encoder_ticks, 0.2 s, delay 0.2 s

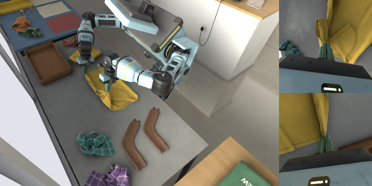R joints 128 41 -95 106 78 -80 -28, 566 -185 40, 27 0 -96, 96 7 27, 4. L joints 136 32 -93 106 86 -88 -12, 540 119 109, 26 2 -96, -96 -6 -27, 2. Torso joints 305. Base. Camera 828 838 954, -39 -52 -76, -80 59 0
3502,2519,967,3255,2934,1135,1732,4,3595,2410,992,3257,3027,1052,1909,2,305,0,0,2048

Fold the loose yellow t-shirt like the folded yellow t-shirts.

3511,2532,957,3289,2913,1148,1758,0,3596,2421,991,3310,3012,1051,1951,0,303,0,0,2048
